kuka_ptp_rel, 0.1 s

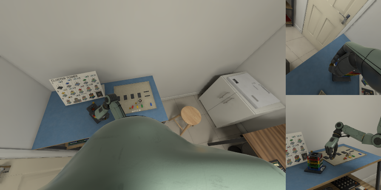R joints -20 6 101 37 -99 -76, 427 255 122, 1 0 -100, -23 97 0, 3, tips 20 42 149, 22 73 150, 8 54 75, -14 51 67. Torso joints 826. Base. Camera 97 -14 941, 52 -11 -85, -20 -98 0

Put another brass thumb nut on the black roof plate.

PTP_REL {A1 -0.94, A2 2.56, A3 -0.15, A4 0.86, A5 -2.85, A6 0.54}
GRIP(0.0)
